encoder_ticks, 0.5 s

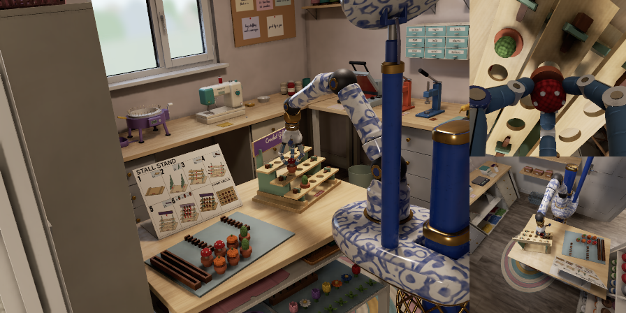R joints 9 34 5 86 0 56 -19, 584 -30 981, 8 2 -100, 97 24 8, 34, tips 0 -25 146, 22 13 146, -21 12 146. Torso joints 536. Base. Camera -786 1147 1661, 79 -51 -33, -57 -82 -10
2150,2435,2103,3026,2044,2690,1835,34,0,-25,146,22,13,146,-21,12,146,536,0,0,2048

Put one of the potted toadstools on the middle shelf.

2155,2453,2109,3027,2051,2672,1825,19,0,-14,142,9,6,141,-7,6,140,536,0,0,2048
